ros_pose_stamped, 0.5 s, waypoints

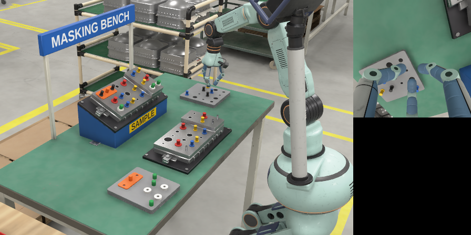R 425 -164 135, 1 1 -100, 82 57 1, 25, tips 0 -21 146, 18 10 147, -18 10 146. Base. Camera -379 1573 949, 43 -77 -46, -86 -51 4
pose: {position: {x: 0.4249, y: -0.1640, z: 0.1349}, orientation: {x: 0.462, y: 0.887, z: 0.007, w: 0.001}}
gripper: {position: 0.0254}
thumb: {thumb_x: 0.0000, thumb_y: -0.0208, thumb_z: 0.1465}
index: {index_x: 0.0177, index_y: 0.0102, index_z: 0.1466}
middle: {middle_x: -0.0181, middle_y: 0.0103, middle_z: 0.1462}
base: {forward: 0.0000, left: 0.0000, turn_left: 0.000}

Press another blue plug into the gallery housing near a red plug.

pose: {position: {x: 0.4697, y: -0.2783, z: 0.1089}, orientation: {x: 0.662, y: 0.750, z: 0.004, w: -0.001}}
gripper: {position: 0.0258}
thumb: {thumb_x: 0.0000, thumb_y: -0.0203, thumb_z: 0.1466}
index: {index_x: 0.0176, index_y: 0.0100, index_z: 0.1468}
middle: {middle_x: -0.0182, middle_y: 0.0103, middle_z: 0.1462}
base: {forward: -0.0001, left: 0.0002, turn_left: 0.000}
